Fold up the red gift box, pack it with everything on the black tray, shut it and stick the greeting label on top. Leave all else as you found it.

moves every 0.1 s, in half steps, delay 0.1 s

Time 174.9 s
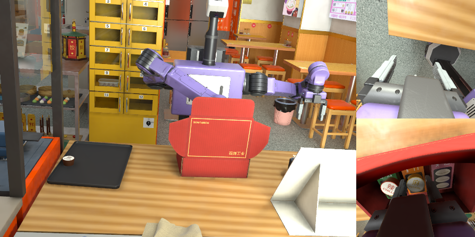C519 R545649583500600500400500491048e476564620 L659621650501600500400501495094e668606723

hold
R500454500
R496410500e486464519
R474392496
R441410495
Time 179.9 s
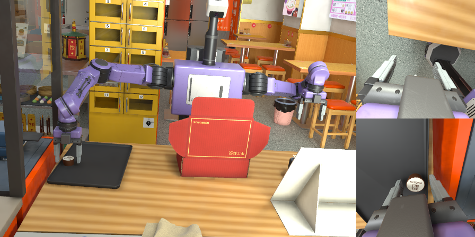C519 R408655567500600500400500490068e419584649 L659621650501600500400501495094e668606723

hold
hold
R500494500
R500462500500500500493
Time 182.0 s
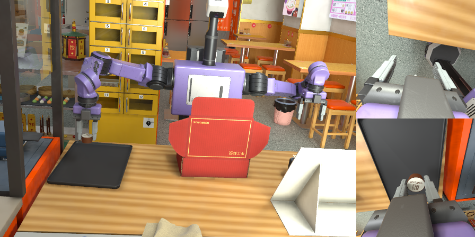C519 R431631570499600500400499490043e419575653 L659621650501600500400501495094e669606723

R642498518e515480485
R644500518e520478476
R644500518e526476472
R644500518e535470465
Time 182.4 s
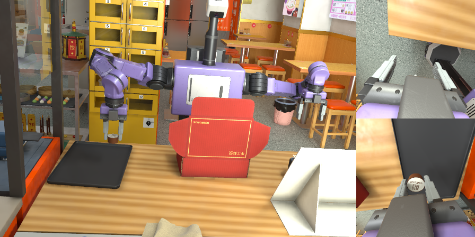C519 R455631572499600500400499490043e422571650 L659621650501600500400501495094e668606723

R644500518e543468460
R644500518e549466458
R644502518e556466453
R644502518e562466453
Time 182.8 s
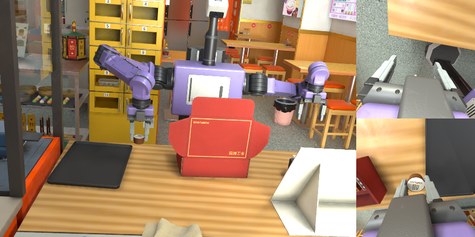C519 R479631575499600500400499490043e430565642 L659621650501600500400501495094e668606723

R644502518e570466452
R644500518e576470451
R644500518e582474453
R644500518e588478454
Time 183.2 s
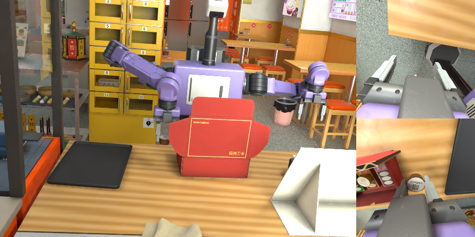C519 R503631578499600500400499490043e443560634 L659621650501600500400501495094e668606723

R642502516e595482456
R632514515e591490460
R614532514e581502463
R571556510e554516469
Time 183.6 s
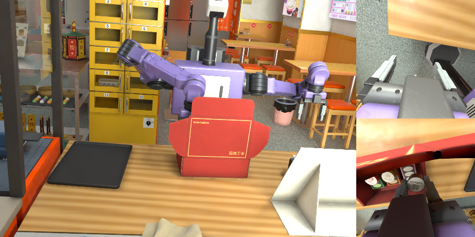C519 R525633581499600500400499490043e459557627 L660621650501600500400501495094e668606723

R531574505e524528476
R502580500e504532482
R494574501e499532484
R496550500
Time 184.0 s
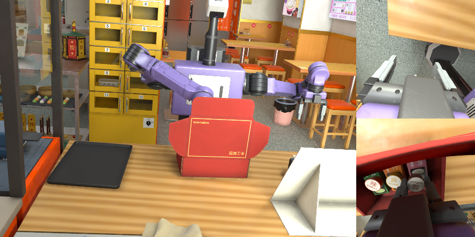C519 R529645581500600500400500490043e462562623 L659621650501600500400501495094e668606723

R498528500
R500512500
R500506500500500500514
R500504500500500500505
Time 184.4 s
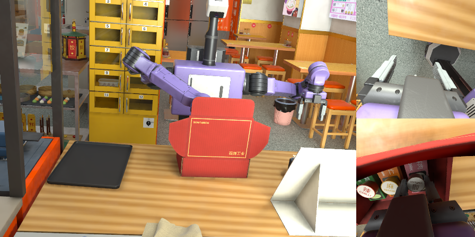C519 R529649581500600500400500490057e462564622 L659621650501600500400501495094e668606723

hold
hold
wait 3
R502454500
R506408501e496462520
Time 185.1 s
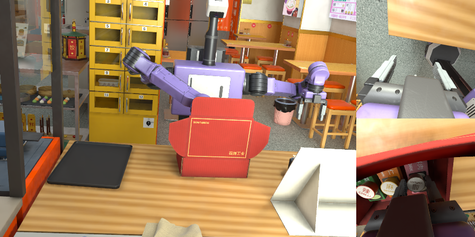C519 R529649581500600500400500490048e462563622 L659621650501600500400501495094e668606723

R517374511e501446530
R526374524500498500500e507448530
R529398532500484500500
R527426532500470500500
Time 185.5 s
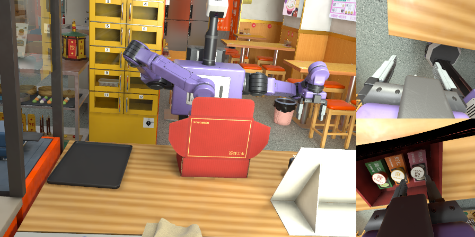C519 R532630584500600500401500490048e462555627 L659621650501600500400501495094e668606723

R518454529502458500500
R512470523502454500503
R508478519502454500500
R506482518500454500500e492510497
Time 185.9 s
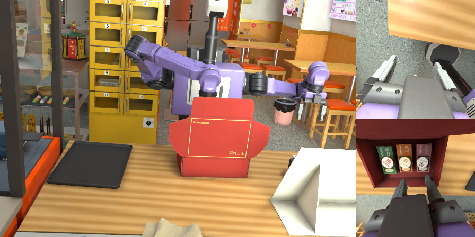C519 R535621588500600500406500467051e462553629 L659621650501600500400501495094e668606723

R505482516500454500500e490512495
R503484516500454500500
R503484516500452500500
R503484516500456500500
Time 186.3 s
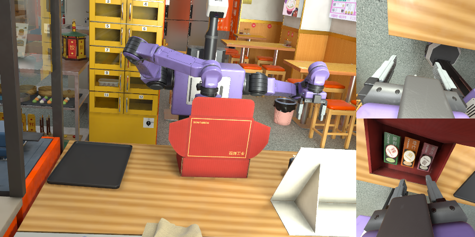C519 R536618591500600500418500442051e461555628 L659621650501600500400501495094e668606723

R503488512500468500500
hold
hold
hold
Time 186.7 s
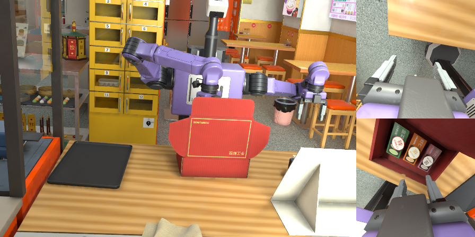C519 R536617593500600500430500429051e460555628 L659621650501600500400501495094e668606723

hold
R500498500 L500498500
R500490500e500494498 L500490500e500490500
R500476500e500480498 L500476500e500478500
R500462500e500464498 L500462500e500462500
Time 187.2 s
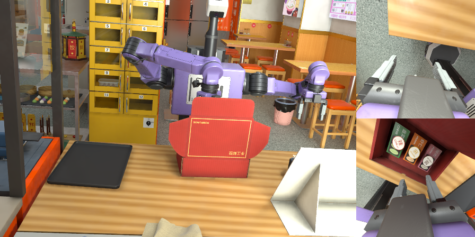C519 R536615593500600500430500429051e460554628 L660619650501600500400501495094e669605723

R498450500e500452500 L500450500e500450500
R498440500e500444502 L500440500e502440500
R500436500e502442502 L498434500e502436500
R500438500e502442502 L498438500e502440500
